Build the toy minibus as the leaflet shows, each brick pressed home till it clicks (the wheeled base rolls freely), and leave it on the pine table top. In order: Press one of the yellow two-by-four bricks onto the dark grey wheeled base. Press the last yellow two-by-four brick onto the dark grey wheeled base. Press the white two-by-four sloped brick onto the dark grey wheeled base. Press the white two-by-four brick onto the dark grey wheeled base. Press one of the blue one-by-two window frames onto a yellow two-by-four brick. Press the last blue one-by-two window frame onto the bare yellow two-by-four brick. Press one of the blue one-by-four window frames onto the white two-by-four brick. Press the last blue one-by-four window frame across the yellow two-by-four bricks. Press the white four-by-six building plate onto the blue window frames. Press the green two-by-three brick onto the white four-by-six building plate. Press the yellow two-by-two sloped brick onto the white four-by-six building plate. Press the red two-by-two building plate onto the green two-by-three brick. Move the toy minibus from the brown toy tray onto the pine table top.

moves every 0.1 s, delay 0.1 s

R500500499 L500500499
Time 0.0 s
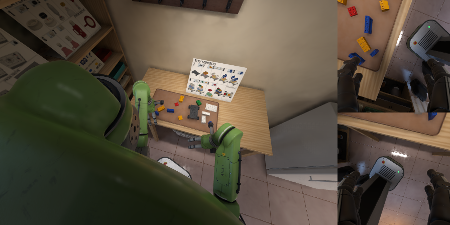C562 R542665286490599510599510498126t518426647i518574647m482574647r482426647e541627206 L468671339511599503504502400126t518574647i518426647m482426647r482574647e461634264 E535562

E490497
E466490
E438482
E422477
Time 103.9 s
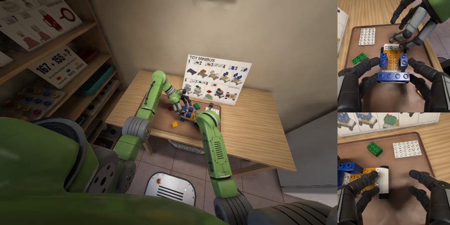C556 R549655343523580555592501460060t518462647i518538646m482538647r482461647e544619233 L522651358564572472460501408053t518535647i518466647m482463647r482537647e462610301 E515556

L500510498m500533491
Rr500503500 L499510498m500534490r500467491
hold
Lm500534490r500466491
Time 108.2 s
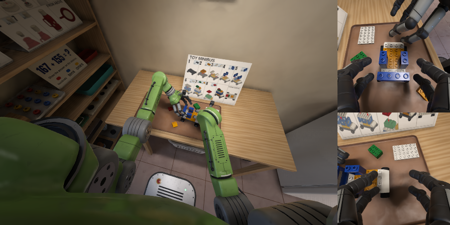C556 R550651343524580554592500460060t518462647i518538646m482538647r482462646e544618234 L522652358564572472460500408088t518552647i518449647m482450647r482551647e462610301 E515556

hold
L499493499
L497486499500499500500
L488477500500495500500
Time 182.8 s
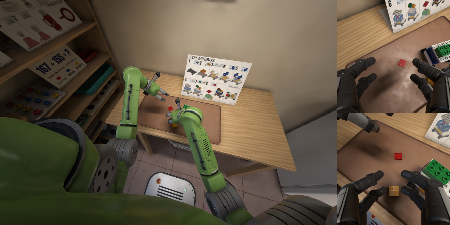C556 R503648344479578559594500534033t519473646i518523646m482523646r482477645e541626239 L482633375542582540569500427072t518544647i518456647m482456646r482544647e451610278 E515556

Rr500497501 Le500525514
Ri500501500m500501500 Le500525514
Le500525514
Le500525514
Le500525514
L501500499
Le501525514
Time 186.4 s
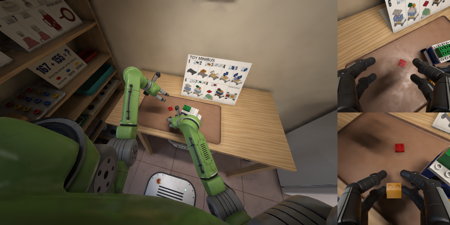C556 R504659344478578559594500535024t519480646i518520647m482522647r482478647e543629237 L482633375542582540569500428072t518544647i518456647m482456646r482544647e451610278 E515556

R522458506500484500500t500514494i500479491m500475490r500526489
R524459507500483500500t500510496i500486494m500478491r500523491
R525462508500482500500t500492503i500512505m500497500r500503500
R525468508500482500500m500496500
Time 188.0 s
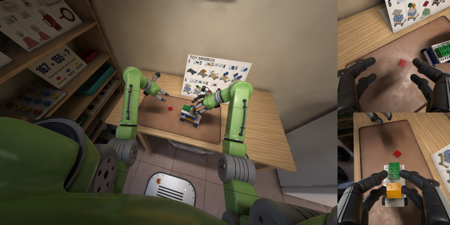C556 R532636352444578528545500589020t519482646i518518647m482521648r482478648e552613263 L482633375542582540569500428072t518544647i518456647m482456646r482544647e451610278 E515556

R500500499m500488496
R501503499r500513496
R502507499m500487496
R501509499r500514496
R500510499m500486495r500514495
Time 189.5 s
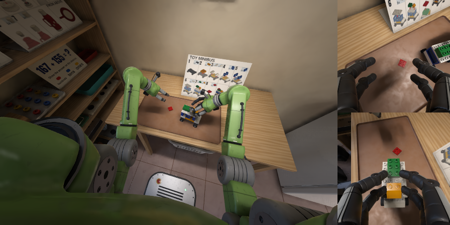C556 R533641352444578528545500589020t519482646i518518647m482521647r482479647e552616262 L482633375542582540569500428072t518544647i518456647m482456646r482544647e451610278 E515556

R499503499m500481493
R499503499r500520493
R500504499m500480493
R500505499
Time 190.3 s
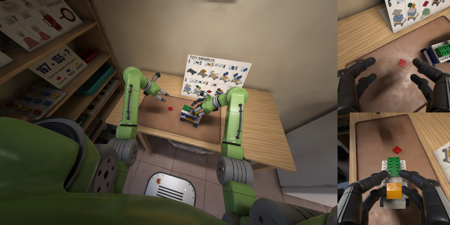C556 R533644353444578529545499589020t519482646i518518647m482521647r482480647e552617262 L482633375542582540569500428072t518544647i518456647m482456646r482544647e451610278 E515556

Rm500477492r500522492e500507499
R500507498
Rm500477492r500523492
Rm500476492
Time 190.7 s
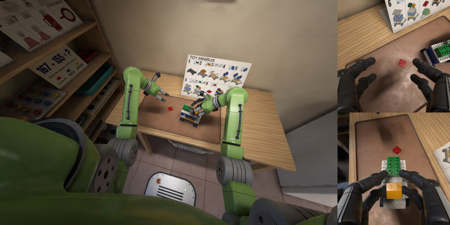C556 R533644353444578529545499589020t519482646i518518647m482521647r482479647e552618263 L482633375542582540569500428072t518544647i518456647m482456646r482544647e451610278 E515556

hold
R500506498t500496500i500504500m500479492r500520492
R500503499t500490501i500509500m500485494r500514494
R499500499t500486500i500514500m500492495r500507495
R499499499t500486500i500514500m500498496r500502496
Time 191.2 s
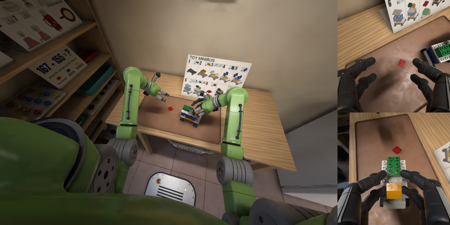C556 R533644353444578529545499589028t519478647i518522647m482521646r482479646e552617262 L482633375542582540569500428072t518544647i518456647m482456646r482544647e451610278 E515556

Rm500500498r500499498
Rt500496500m500503499r500497499
Rm500505500r500495500
Rm500507501r500492501
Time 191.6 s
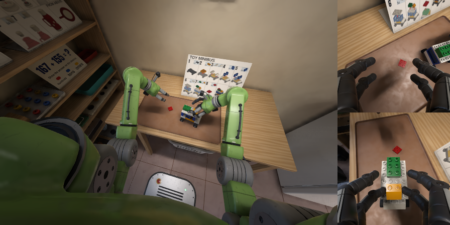C556 R532644352444578528545500589055t519464647i518535647m482523644r482477644e552617262 L482633375542582540569500428072t518544647i518456647m482456646r482544647e451610278 E515556

Rm500509502r500490502
Rm500509502r500492502
Rr500495502
Rr500497501
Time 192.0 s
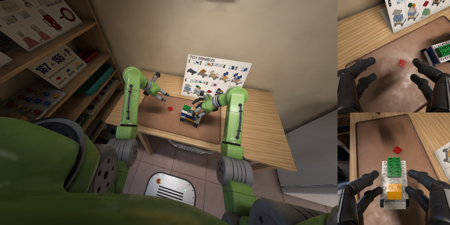C556 R532644352444578528545500589056t519464647i518536647m482532646r482467646e552617262 L482633375542582540569500428072t518544647i518456647m482456646r482544647e451610278 E515556

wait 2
Rt500498501i500502501m500503501r500498501
Rt500489503i500511502m500512503r500489502
Rt500477503i500525502m500525503r500476502
Rt500472500i500532499m500531500r500469500
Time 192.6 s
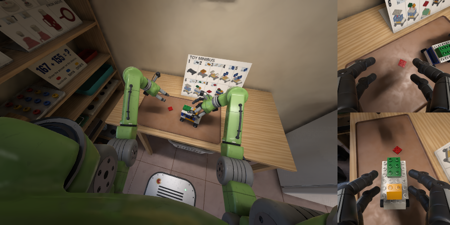C556 R532644352444578528545500589063t519460648i518539648m482539648r482461648e552617262 L482633375542582540569500428072t518544647i518456647m482456646r482544647e451610278 E515556

Rt500477498i500527498m500526498r500473498
Rt500485497i500515497m500515497
Rt500491498
Rr500498499
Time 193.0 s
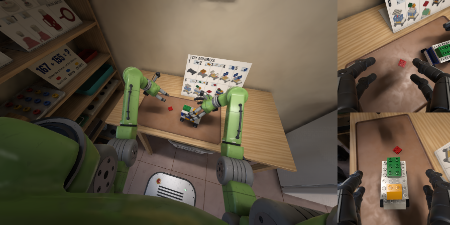C556 R532644352444578528545500589126t519430648i518572647m482572648r482428648e552617262 L482633375542582540569500428072t518544647i518456647m482456646r482544647e451610278 E515556

Rt500499500
R498499501500502500500t500501500 L495499500500499500500
R494499503500504500500 L486499502500497500500
R488500507499507499500 L474499504500494500500
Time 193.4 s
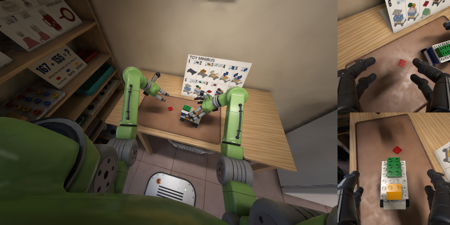C556 R532644352444578529546500589126t519426647i518574646m482574647r482426647e552617262 L481633375542582540569500428072t518544647i518456647m482456646r482544647e451610278 E515556

R481500512499510498500 L462499506500491500500
R476499515499513497500 L461500506500491500500
R474499516499514497500 L470500505500493500500
R474499516498514497500 L483499502500496501500
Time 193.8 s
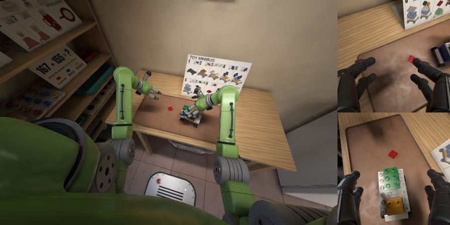C556 R525644357450580534557500582126t519426647i518574646m482574647r482426647e548618263 L468633377537582544576500435072t518544647i518456647m482456646r482544647e448609278 E515556

R475499517498515497500 L493499500500498501500
R476499517498515497500t500506500i500494500m500495500r500506500
R476499516498515498500t500511500i500488500m500489500r500511500
R475501516498514498500t500511500i500488500m500489500r500512500
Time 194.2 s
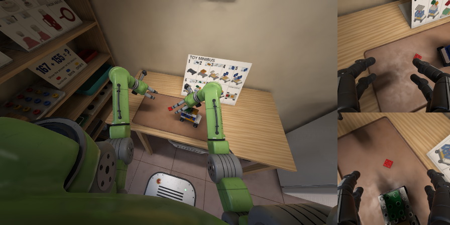C556 R515644365462583540573500568126t519428647i518572647m482572647r482428647e543616266 L463633378535582545579500438072t518544647i518456647m482456646r482544647e448609278 E515556

R475506516498514498500t500509500i500489500m500490500r500511500
R475514517498514498500t500506500i500488500m500489500r500511500
R475523517498515498500t500505500i500488500m500489500r500511500 L501499499
R477529515498514498500t500505500i500488500m500490500r500511500
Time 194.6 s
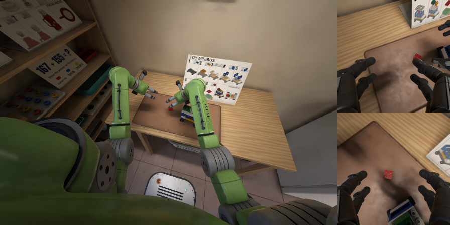C556 R505647372472586544585501553099t519441647i518556647m482558647r482443647e537614272 L463633378535582545579500438072t518544647i518456647m482456646r482544647e448609278 E515556

R480532513499512499500t500507499i500488495m500489498r500511497
R484528510499510499500t500508500i500488491m500489495r500511493
R490522506499507499500t500509500i500488485m500488489r500512487
R495513503500504500500t500509497i500489489m500487486r500512487
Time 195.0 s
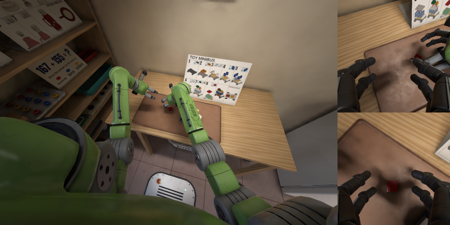C556 R497659378482588545593500537074t519449647i518540642m482543645r482458644e531614277 L464633378535582545579500438072t518544647i518456647m482456646r482544647e448609278 E515556

R499506500t500509493i500497493m500490489r500505493
Rt500509490i500497498m500497494r500504496
Rt500511487m500498498r500503498
Rt500510495i500494499m500498499r500503498
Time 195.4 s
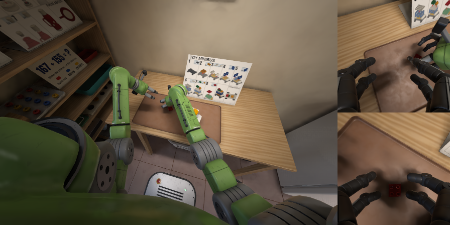C556 R495663379484588545594500534053t519462640i518531631m482530631r482469632e529614278 L464633378535582545579500438072t518544647i518456647m482456646r482544647e448609278 E515556

Rt500508500i500486495m500487495r500512495
Rt500496501i500501500m500499500r500501500
R501499500t500498496i500505501m500503501r500498501
Rt500500495
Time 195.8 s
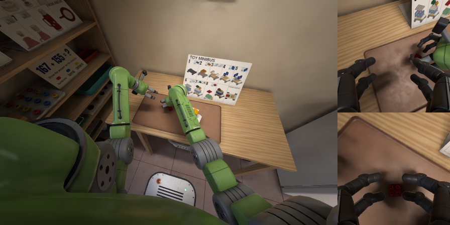C556 R495663379484588545594500534035t519471635i518522628m482523628r482476628e529615278 L464633378535582545579500438072t518544647i518456647m482456646r482544647e448609278 E515556

Rt500503497r500497501
hold
hold
R501504498
R502509498
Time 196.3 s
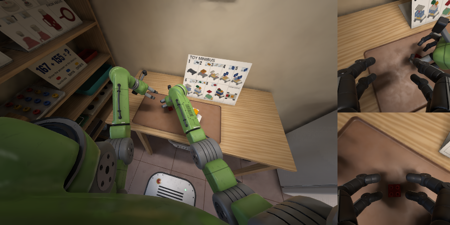C556 R496663380484588545594500534042t519471631i518529630m482529630r482471631e529614278 L464633378535582545579500438072t518544647i518456647m482456646r482544647e448609278 E515556

R502516498
R501518499
R500516499
R500510499
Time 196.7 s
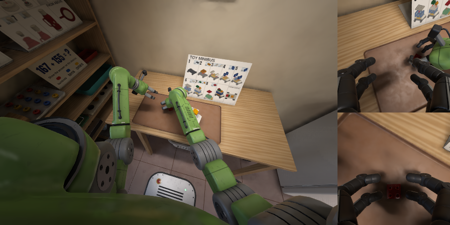C556 R496669379484588545594500534042t519471631i518529630m482529630r482471631e530616278 L464633378535582545579500438072t518544647i518456647m482456646r482544647e448609278 E515556

R501506498
Rt500504500i500497500m500498500r500503500
R501500499t500510500i500492500m500492500r500508500
R501500499t500511500i500488500m500488500r500511500
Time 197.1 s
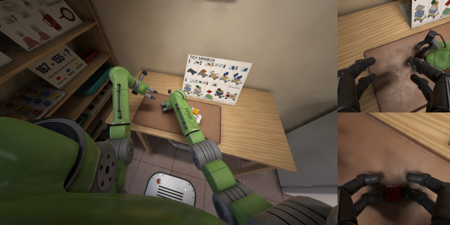C556 R496672379484588545594500534041t519472631i518529630m482529630r482472631e530617277 L464633378535582545579500438072t518544647i518456647m482456646r482544647e448609278 E515556

Rt500503498i500494498m500494498r500506497
Rt500496500i500499500m500499500r500501500
R500500499t500499500i500497500
Ri500497501r500499501
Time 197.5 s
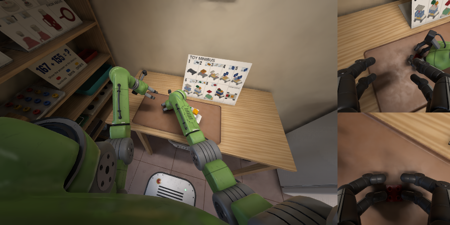C556 R496672379484588545594500534025t519479630i518520629m482521630r482479630e530617277 L464633378535582545579500438072t518544647i518456647m482456646r482544647e448609278 E515556

Rt500505501
Rt500503499i500496498m500495498r500506498
hold
Rt500502498i500496498m500494498r500506498
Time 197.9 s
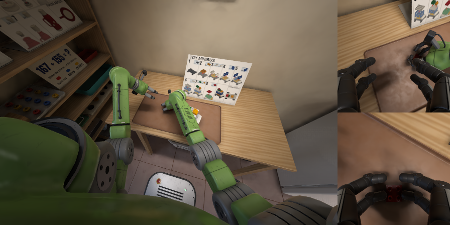C556 R496673379484588545594500534019t519482631i518517630m482521630r482479630e530617278 L464633378535582545579500438072t518544647i518456647m482456646r482544647e448609278 E515556

Ri500497499m500493498r500507498
Rt500502499i500497499m500492497
R501499499i500497499m500491497r500508497
R501495499t500502500i500497499r500509496
R502488498500499500500t500502500i500497499m500490496r500510496
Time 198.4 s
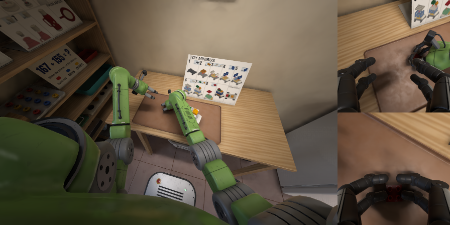C556 R496672379484588545594500534012t519484628i518512628m482521630r482480630e530617278 L464633378535582545579500438072t518544647i518456647m482456646r482544647e448609278 E515556

R505478495501495500500t500502499m500489495r500511495
R510471491500491500500i500498499m500488495r500512495
R515463487500486500500t500497502i500508503m500495500r500504500
R519459485500483500500i500508504r500505500
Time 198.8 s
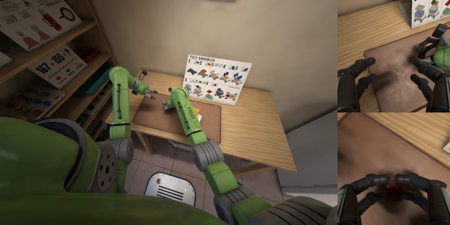C556 R498665378481588544592500540007t519486628i518509627m482521630r482480631e532616276 L464633378535582545579500438072t518544647i518456647m482456646r482544647e448609278 E515556

R520457483500481500500m500494500
R520458483499481500500t500499501m500494499r500506499
R520461483499481500500m500493498r500506498
R520465484499481500500m500493497r500507497
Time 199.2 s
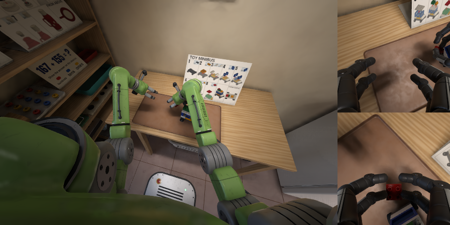C556 R505648371471587539579499561017t519483630i518517631m482520633r482480632e537613273 L464633378535582545579500438072t518544647i518456647m482456646r482544647e448609278 E515556

R520473483499481500500m500492496r500508496
R519483483499481500500
R518495484499483500500m500491496r500509496
R516503487500485500500m500491495r500510495
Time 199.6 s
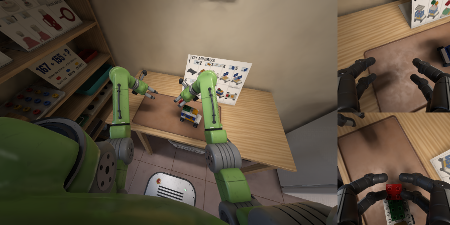C556 R513638364462588530561499579018t519483631i518517631m482520633r482480633e542608273 L464633378535582545579500438072t518544647i518456647m482456646r482544647e448609278 E515556

R511508490500489500500m500490495
R507508493499493500500m500489494r500511494
hold
R501501498m500488493r500512493
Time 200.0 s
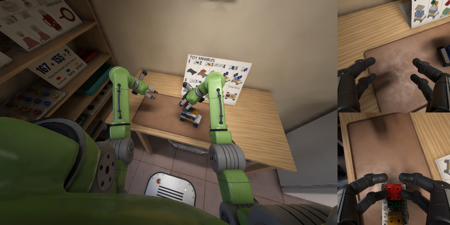C556 R517640360458588523547500588018t519483631i518517631m482520632r482480632e544608272 L463633378535582545579500438072t518544647i518456647m482456646r482544647e448609278 E515556

hold
Rm500487493r500513493
Rr500514492
R501501499498500496500m500486492
R501502499496499493500r500515492
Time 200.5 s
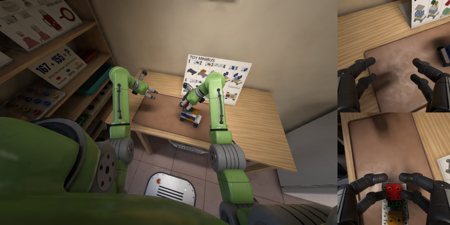C556 R517640360458588522546500589018t519483631i518517631m482520632r482480632e545608272 L464633378535582545579500438072t518544647i518456647m482456646r482544647e448609278 E515556

R500502499497499494500m500485491r500515491
R500502499r500516491
R501502499m500484491
R501502499m500483490r500517490
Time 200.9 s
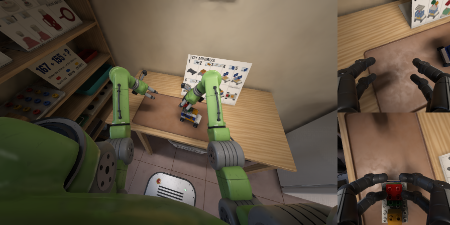C556 R518642360464591518546500589018t519483631i518517631m482521632r482480632e543607274 L464633378535582545579500438072t518544647i518456647m482456646r482544647e448609278 E515556

R500504499
R500506498m500482490
R500507498m500482490r500518490
R500509498m500481490r500519490
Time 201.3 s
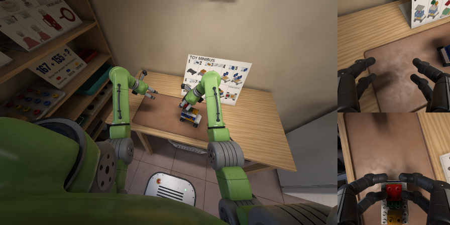C556 R518643360464591519546500589018t519483631i518517631m482521631r482480631e543607274 L464633378535582545579500438072t518544647i518456647m482456646r482544647e448609278 E515556

R500510498m500480489r500519490
R500509498r500520489
Rm500479489
Rr500521489
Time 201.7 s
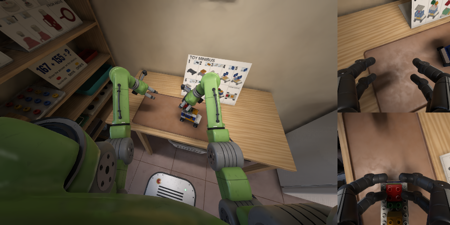C556 R518644360464591519546499589018t519483631i518517631m482521631r482480631e543608274 L464633379535582545579500438072t518544647i518456647m482456646r482544647e448609279 E515556

Rm500478489
Rr500522489
Rm500477488
Rt500496500i500504500m500481489r500519490
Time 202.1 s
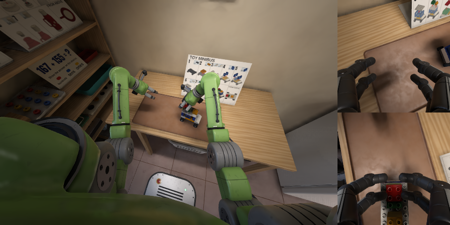C556 R518644360464591519546499589018t519483631i518517631m482521631r482480630e543608274 L464633379535582545579500438072t518544647i518456647m482456646r482544647e448609279 E515556

R500503499t500490501i500510500m500486491r500513492
R501500499t500486500i500515500m500493493r500506494
R501498499t500489501i500512501m500495495r500503496
Rm500498497r500501497e500502503
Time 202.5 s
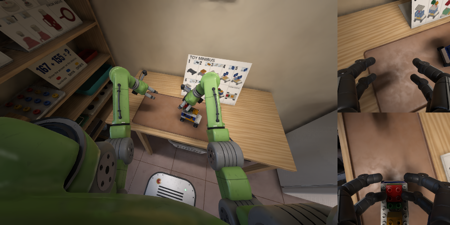C556 R518644360464592518546500589041t519471631i518528631m482521629r482479629e543608274 L464633378535582545579500438072t518544647i518456647m482456646r482544647e448609278 E515556

Ri500503501m500500499r500499499
R501496498m500502500r500497500
R501496498m500505501r500495501
R502496498m500509503r500491503
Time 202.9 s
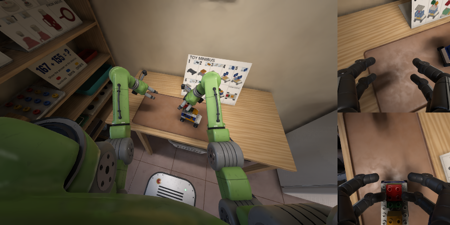C556 R518643360464591519546500589049t519467632i518532632m482522628r482477628e543608274 L464633378535582545579500438072t518544647i518456647m482456646r482544647e448609278 E515556

R502496498m500510504r500491504
R502496499
hold
hold
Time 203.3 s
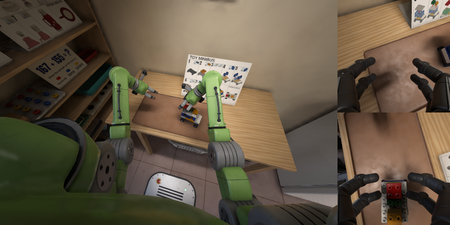C556 R518642360464591518546500589049t519467632i518532632m482532631r482468632e543607274 L464633378535582545579500438072t518544647i518456647m482456646r482544647e448609278 E515556

hold
R500494498
R500489498
R500487499
R501488499
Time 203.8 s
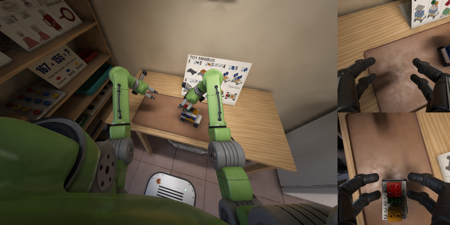C556 R518639359464591519546500589049t519467632i518532632m482532632r482467632e543606274 L464633378535582545579500438072t518544647i518456647m482456646r482544647e448609278 E515556

R501492499
hold
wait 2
Rt500498502i500502502m500502502r500498502
Rt500491508i500511509m500511509r500489509
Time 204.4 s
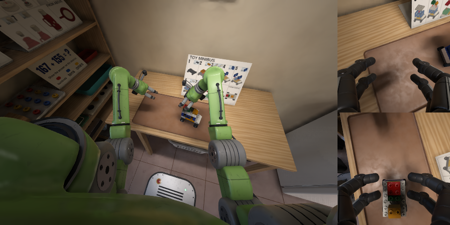C556 R519637360464591518546500589049t519467632i518533632m482532632r482467632e544604275 L464633378535582545579500438072t518544647i518456647m482456646r482544647e448609278 E515556

Rt500477514i500526514m500526514r500474514
Rt500467512i500532512m500533512r500468512
Rt500472506i500527506m500528506r500473506
Rt500483501i500516501m500516501r500484501
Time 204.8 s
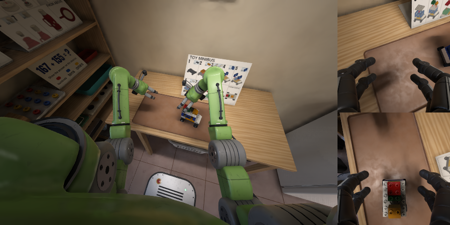C556 R519637360464591518546500589109t519438647i518563647m482564647r482437647e544604275 L464633378535582545579500438072t518544647i518456647m482456646r482544647e448609278 E515556

R500499499t500492499
hold
hold
R503499497500500501500t500509500i500494500m500494500r500506500
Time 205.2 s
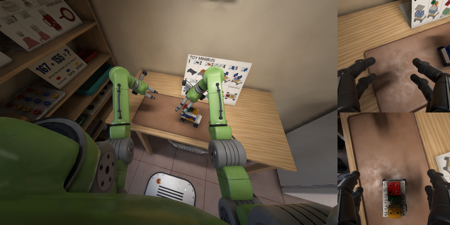C556 R518637360464591518546500589126t519426646i518574647m482574647r482426647e543604275 L464633378535582545579500438072t518544647i518456647m482456646r482544647e448609278 E515556

R506499496501500503500t500513500i500489500m500489500r500511500
R510499494502500505500t500512500i500490500m500489500r500511500
R513498492504500506500t500508499i500490499m500490499r500510499
R515498491504500507500t500506500i500490499m500489499r500510499
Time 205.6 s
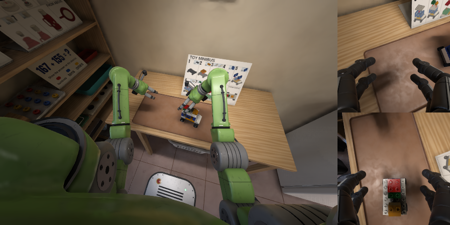C556 R521637358460589520546501589108t519439647i518563647m482562647r482438647e545605273 L464633378535582545579500438072t518544647i518456647m482456646r482544647e448609278 E515556

R515498491504500507500t500504500i500490499m500489499r500510499
R514498493503500506500t500505500i500491500m500495500r500505500
R512499493503500505500t500506500m500495500r500506500
R509499495502500504500t500505500i500499500m500498500r500501500
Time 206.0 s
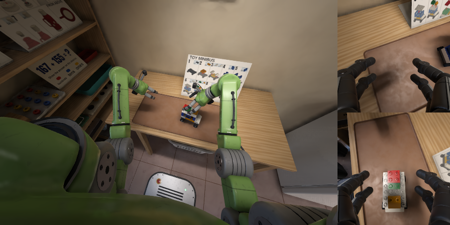C556 R527636356452584525546500589089t519446647i518551647m482552646r482448646e549608268 L463633378535582545579500438072t518544647i518456647m482456646r482544647e448609278 E515556

R506499496501500503500t500504501i500487500m500485500r500514500
R503499498t500498500i500498500m500498500r500502500
Rt500501500i500499500m500499500r500502500
Rt500502499i500505500m500505500r500496500
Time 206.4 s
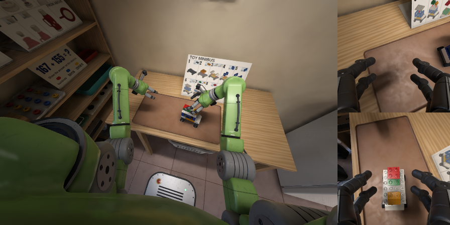C556 R529636355449582526546500589079t519449647i518544647m482544646r482455647e550609266 L463633378535582545579500438072t518544647i518456647m482456646r482544647e448609278 E515556

Rt500503500i500503500
hold
hold
R500503499
R500508499
